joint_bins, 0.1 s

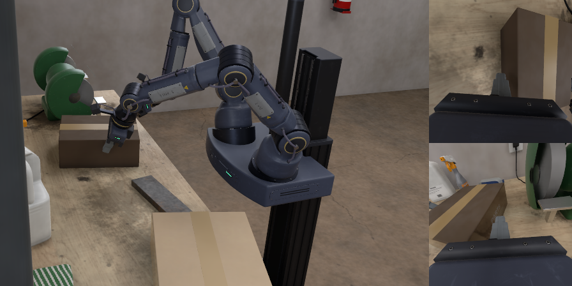R joints 19 25 -10 138 -33 -57 -1, 478 -276 84, 94 13 -33, 9 -99 -12, 0. L joints -10 46 14 83 -17 39 11, 575 -20 89, 24 -40 -88, -32 -89 32, 0. Torso joints 535. Camera 975 1469 851, -42 -80 -43, -90 42 9

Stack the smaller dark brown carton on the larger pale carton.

125 134 129 130 135 121 122 0 125 129 126 131 127 123 132 1 128
